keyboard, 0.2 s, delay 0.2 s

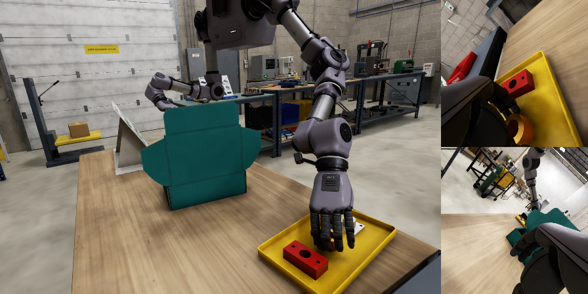R -224 234 1093, 10 95 -29, 72 -27 -64, 65, tips 15 7 125, 24 87 126, 5 87 126, -14 87 121, -37 88 109. L 206 354 443, 15 99 -9, 52 0 85, 47, tips 15 -15 124, 23 -77 126, 5 -77 125, -13 -77 122, -34 -78 110. Base. Camera 378, -2 30 95, 100 7 0

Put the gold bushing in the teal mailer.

L> x22 thumb 0 -1 0 index -1 3 0 middle 0 2 0 ring 1 3 0 little 1 2 0
